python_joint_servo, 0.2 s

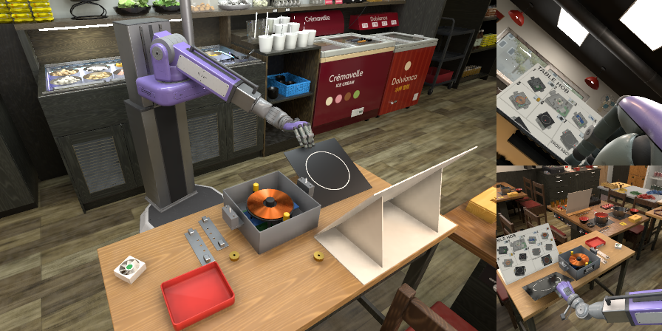R joints -22 65 76 -118 -42 127, 738 151 107, 75 -19 -63, 61 -15 78, 0, tips 14 39 122, 21 51 120, 4 52 122, -13 51 120, -28 51 106. Torso joints 706. Base. Camera 1285 -742 668, -60 59 -54, 71 71 0
arm.servo_j([-0.389, 1.128, 0.076, -2.054, -0.736, 2.212])
arm.gripper.move(0.000)
arm.move_thumb(0.014, 0.039, 0.122)
arm.move_index(0.021, 0.051, 0.120)
arm.move_middle(0.004, 0.052, 0.122)
arm.move_ring(-0.013, 0.051, 0.120)
arm.move_little(-0.028, 0.051, 0.106)
torso.move(0.706)
base.move(0.000, 0.000, 0.000)

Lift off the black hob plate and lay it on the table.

arm.servo_j([-0.405, 1.047, 0.088, -2.188, -0.839, 2.357])
arm.move_thumb(0.018, 0.080, 0.095)
arm.move_index(0.018, 0.026, 0.105)
arm.move_middle(0.005, 0.036, 0.112)
arm.move_ring(-0.011, 0.045, 0.117)
arm.move_little(-0.028, 0.052, 0.107)
